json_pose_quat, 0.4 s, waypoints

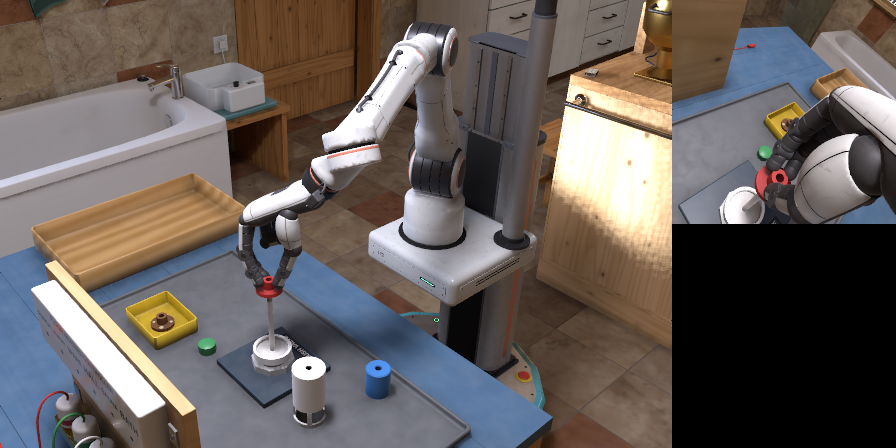R 660 146 222, 13 7 -99, 47 -88 0, 12, tips 22 49 177, 34 82 178, 9 83 178, -14 61 80, -31 60 72. Base. Camera 1261 1040 972, -55 -66 -51, -76 65 0
{"arm": {"position": [0.660, 0.146, 0.222], "rotation": [0.017, -0.968, -0.241, -0.070], "gripper": 0.012, "thumb": [0.022, 0.049, 0.177], "index": [0.034, 0.082, 0.178], "middle": [0.009, 0.083, 0.178], "ring": [-0.014, 0.061, 0.080], "little": [-0.031, 0.060, 0.072]}, "base": [0.000, 0.000, 0.000]}

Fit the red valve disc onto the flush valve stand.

{"arm": {"position": [0.661, 0.145, 0.136], "rotation": [0.013, -0.969, -0.241, -0.057], "gripper": 0.000, "thumb": [0.022, 0.062, 0.173], "index": [0.033, 0.075, 0.176], "middle": [0.008, 0.077, 0.175], "ring": [-0.014, 0.062, 0.079], "little": [-0.031, 0.060, 0.073]}}
